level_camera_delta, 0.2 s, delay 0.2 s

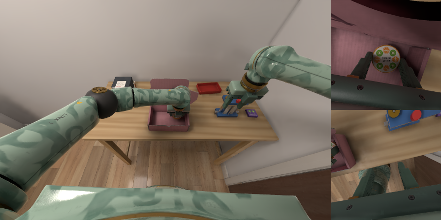R 284 377 307, 1 100 8, 100 -1 -4, 50. L 66 549 382, 1 97 25, 100 0 -2, 56. Base. Head 2 53. Camera 1410, 0 80 60, 100 0 0

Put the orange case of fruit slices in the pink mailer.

R500500500 L500520500500500500497 B500500500
